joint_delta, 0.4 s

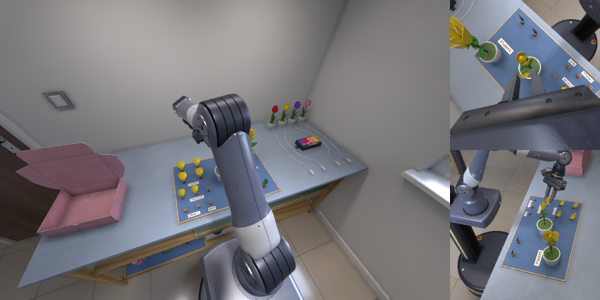R joints -12 41 64 -23 95 133, 529 7 260, -25 -45 -86, -88 48 0, 23. Torso joints 523. Base. Camera 19 127 751, 67 -23 -71, -32 -95 0

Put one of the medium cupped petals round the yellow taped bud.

R502500509497491505497 B500500500
